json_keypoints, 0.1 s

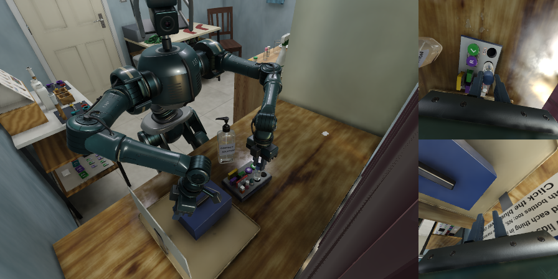R 445 -344 134, -27 -32 -91, 75 -66 1, 20. L 510 15 115, 0 0 -100, 99 -10 0, 23. Base. Camera 799 -509 744, -56 52 -65, 71 71 -5
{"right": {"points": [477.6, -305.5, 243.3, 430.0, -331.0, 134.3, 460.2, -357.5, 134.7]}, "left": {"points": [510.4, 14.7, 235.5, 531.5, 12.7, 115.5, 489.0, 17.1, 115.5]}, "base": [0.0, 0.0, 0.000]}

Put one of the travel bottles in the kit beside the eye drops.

{"right": {"points": [477.6, -305.5, 243.3, 429.9, -331.0, 134.3, 460.2, -357.4, 134.7]}, "left": {"points": [511.1, 14.3, 230.5, 529.9, 12.5, 110.5, 492.4, 16.5, 110.5]}}
